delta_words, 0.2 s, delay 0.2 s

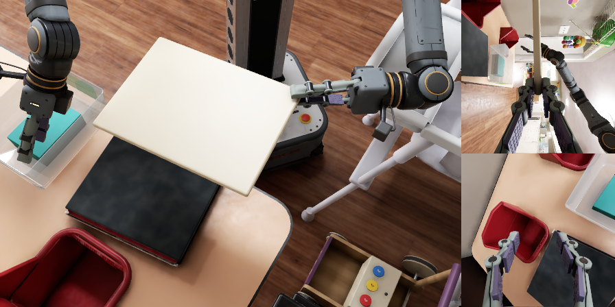R -383 713 405, -41 82 -39, 1 43 90, 60. L 123 620 451, -100 3 -4, -3 -100 0, 11. Camera 994, 0 88 47, 100 0 0

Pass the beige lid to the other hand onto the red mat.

R right 8 up 27 near 5 tipaway 13 tipright 16 L left 16 up 1 near 1 cw 1 tipright 1 close 11
